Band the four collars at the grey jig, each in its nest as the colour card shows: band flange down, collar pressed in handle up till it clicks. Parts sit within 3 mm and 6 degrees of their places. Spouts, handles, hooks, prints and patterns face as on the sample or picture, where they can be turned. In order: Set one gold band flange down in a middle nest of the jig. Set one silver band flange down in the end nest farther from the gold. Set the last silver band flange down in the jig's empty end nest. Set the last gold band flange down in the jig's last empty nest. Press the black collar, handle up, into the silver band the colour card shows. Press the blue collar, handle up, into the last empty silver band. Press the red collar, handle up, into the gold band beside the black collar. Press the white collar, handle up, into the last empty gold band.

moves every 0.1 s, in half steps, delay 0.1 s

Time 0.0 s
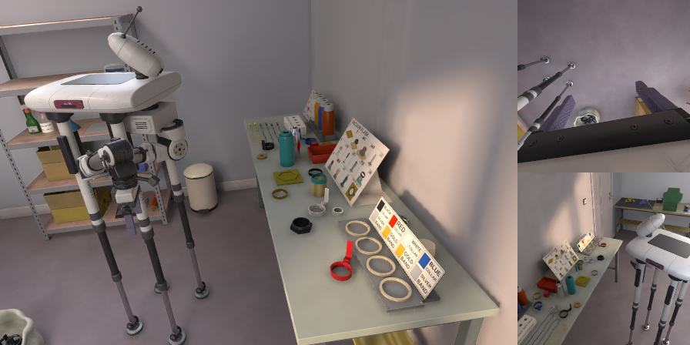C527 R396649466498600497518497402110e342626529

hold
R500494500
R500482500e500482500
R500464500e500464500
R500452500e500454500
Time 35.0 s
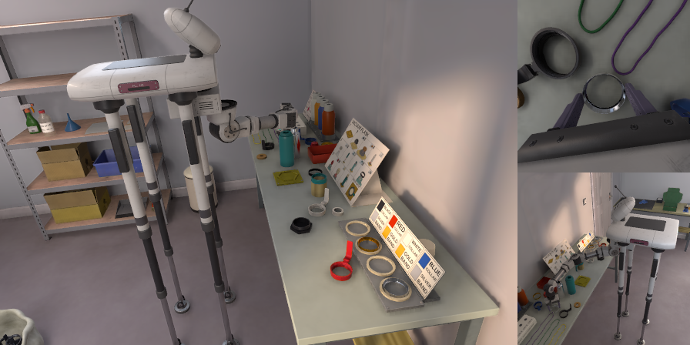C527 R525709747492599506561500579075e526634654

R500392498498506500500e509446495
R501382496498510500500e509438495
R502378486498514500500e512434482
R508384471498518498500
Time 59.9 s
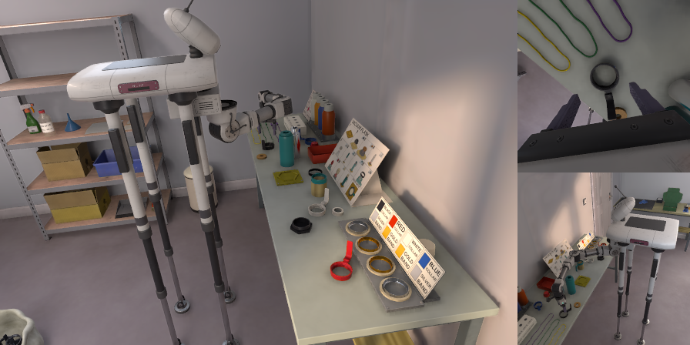C527 R500693748500600500592500461090e522624660

R502518500
R506534501
R504546501e496518502
R504550501
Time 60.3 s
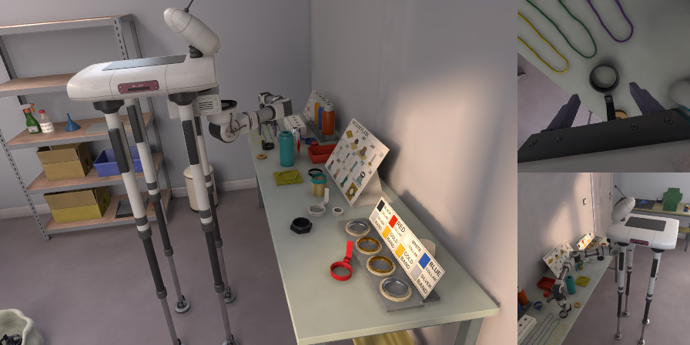C527 R501698748500600500592500461090e521627661

R502548500
R500546500
R502538500
R500530500
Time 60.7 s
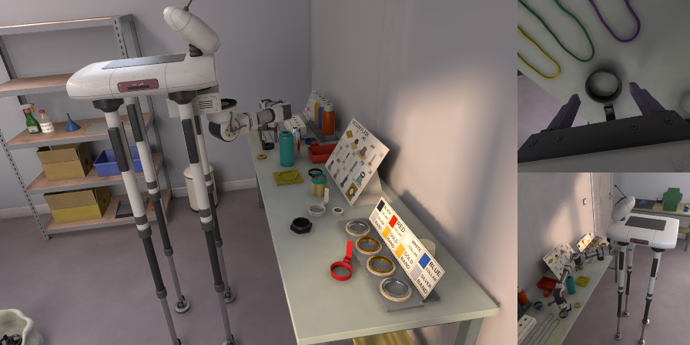C527 R501709748500600500592500461090e520632661

R500520500
R500512500
hold
hold
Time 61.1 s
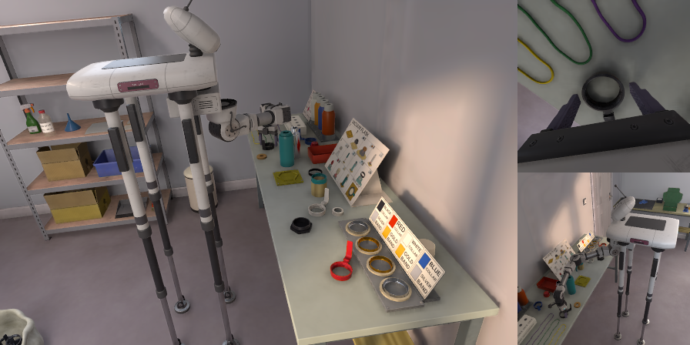C527 R502713748500600500592500461090e520634661

R500500500500500500471
hold
hold
hold
hold
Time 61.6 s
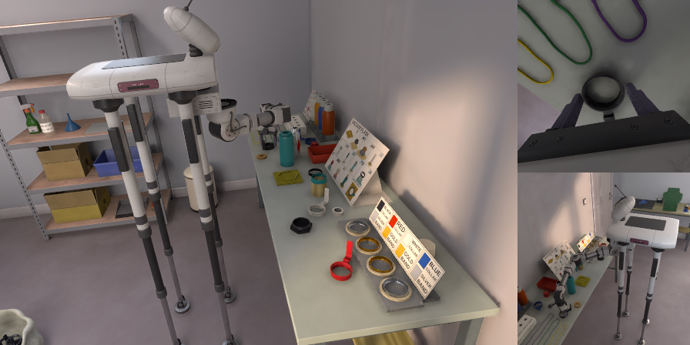C527 R502713748500600500592500461071e520634661

hold
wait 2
R500484500
R500464500e506474499
R501438496e511460495
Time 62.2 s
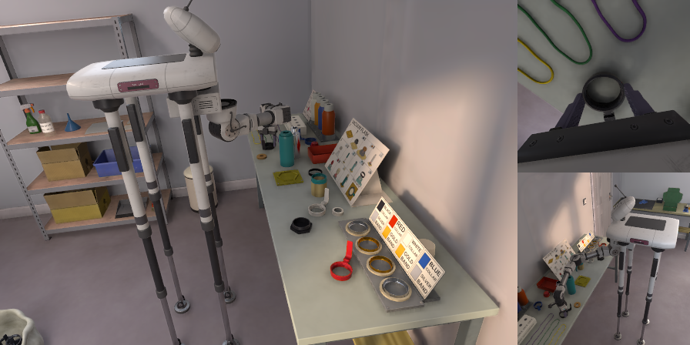C527 R502710748500600500592500461070e520632661

R503416490e516454486
R508398481500504502500e523446475
R510394466498506500500e526440468
R518396449498508500500e534442453
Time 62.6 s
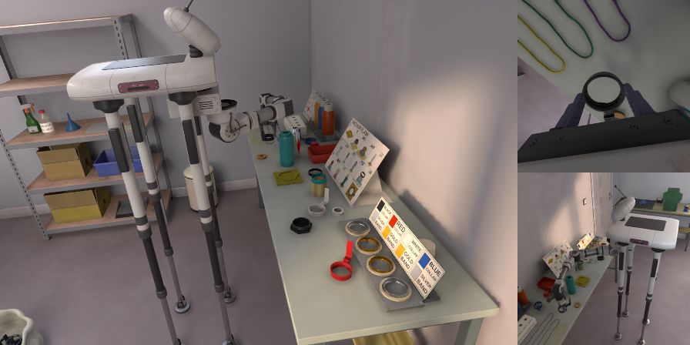C527 R503691745500600501591500459070e525620656

R524404436498512500500e540446436
R530416422500514500500e543452428
R533428411500514500500e544458416
R536442403498514500500e543466406
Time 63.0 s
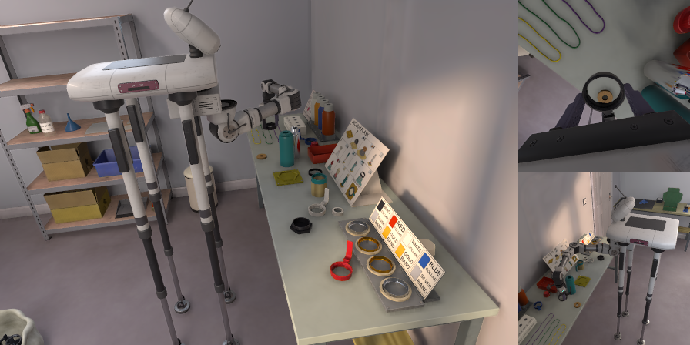C527 R508671730501600501588500452070e535609640

R537454397498514502500e538472400
R539464392498516500500e533476393
R541472390498516500500e526482390
R542480388498514500500e520486387
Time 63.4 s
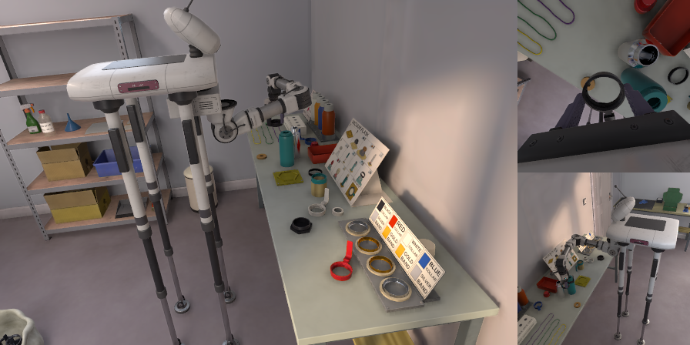C527 R516661708501600501582500442070e542604617

R542486388498514502500e513492383
R542492388498514502500e505494382
R542496386498514500500e498500375
R542500386500516500500e489504378
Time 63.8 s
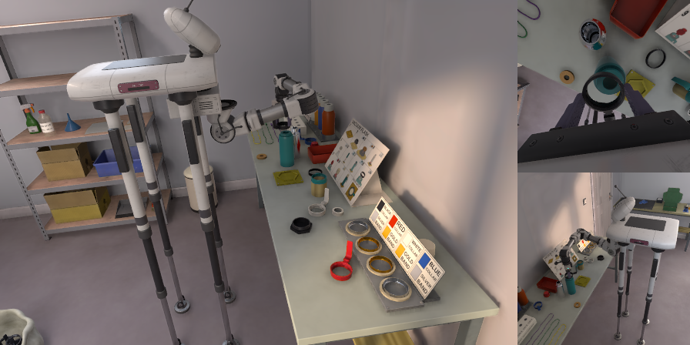C527 R526658683500600500575500434070e543602591

R542502388500516500500e481506379
R542502388498514500500e473510382
R542500386498514500500e463510386
R542500388498514500500e456508389
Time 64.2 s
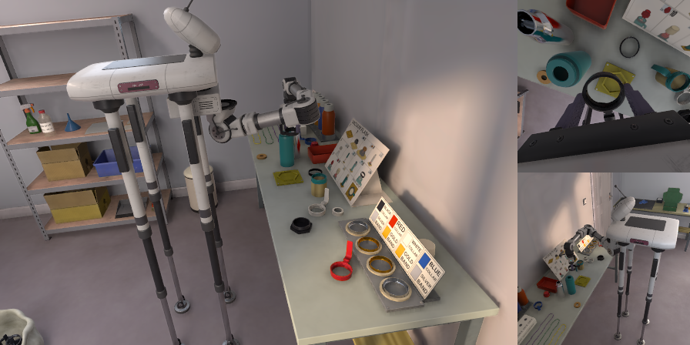C527 R535658658500600500567500426070e538605565

R542500388498514500500e448508394
R540500388500516500500e441512399
R540500388500516500500e438516409
R542500388498514500500e435514416
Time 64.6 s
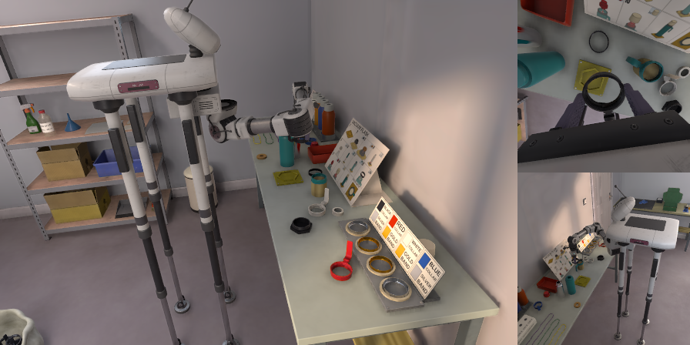C527 R544658634500600501558501419070e525607542

R543500390498514500500e434512426
R543500390498514500500e435512436
R542500388500514500500e434514442
R540500388500514500500e435512448
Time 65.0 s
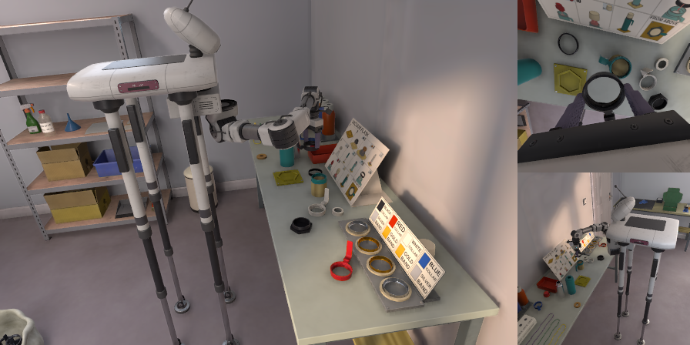C527 R553658609500600500549500413070e510611527

R540500388498514500500e442508459
R543504390498516500500e449510466
R543506390500516500500e454510472
R543510390500514498500e459508477
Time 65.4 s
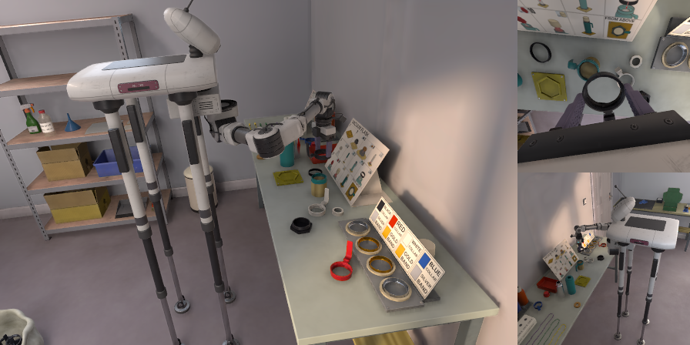C527 R562659584500600501539501408070e499613519

R543516390498514498500e467514482
R541522390498514500500e476516487
R541528392500514500500e478514489
R541538396500516498500e489518493
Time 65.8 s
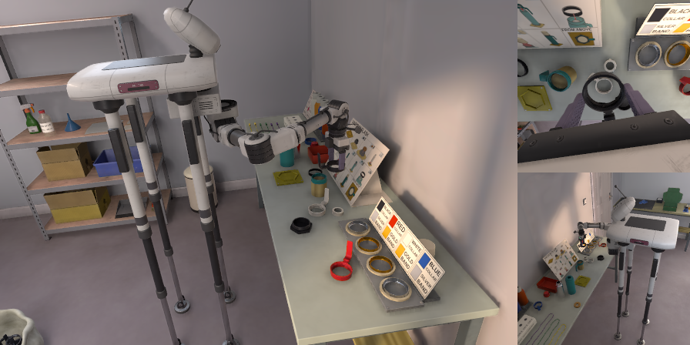C527 R571663560499600500529501404070e493616516

R540548400500516498500e493524495
R537562407500514500500e500530498
R534574415498512500500e506538501
R529588430498510498500e506544503
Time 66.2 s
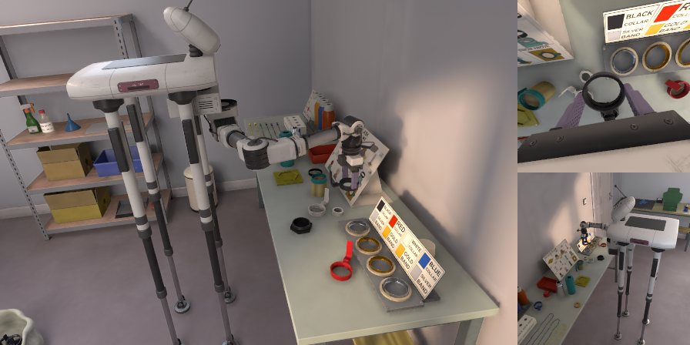C527 R578673541499600501519501402070e492621515

R523598445500508498500e504546503
R515596462500506498500e507546505
R511590478e509544507
R507568493
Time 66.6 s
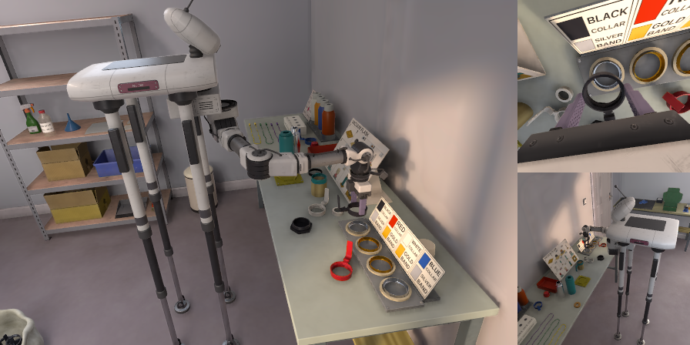C527 R583695527500600501513501401070e494633517

R502546500
R502522500
hold
R500500502
